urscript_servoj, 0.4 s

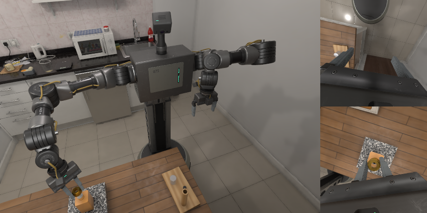R joints 113 70 -121 85 -62 14 -105, 536 -556 192, 29 18 -94, 53 -85 0, 34. L joints 115 21 -89 136 -80 23 -153, 365 130 292, 0 0 -100, 0 100 0, 110. Torso joints 781. Base. Camera 955 -294 899, -74 22 -63, 31 95 -4
servoj([1.9663, 1.2269, -2.1063, 1.4819, -1.0842, 0.2488, -1.8376]) # right
rq_move(176) # right
servoj([1.9993, 0.3682, -1.5560, 2.3672, -1.3935, 0.3979, -2.6737]) # left
rq_move(0) # left
set_torso([0.781])
set_base([0.000, 0.000, 0.0000])

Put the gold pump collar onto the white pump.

servoj([1.9074, 1.2205, -2.1079, 1.4732, -1.0238, 0.2364, -1.8352]) # right
rq_move(196) # right
set_base([0.000, 0.000, -0.0002])
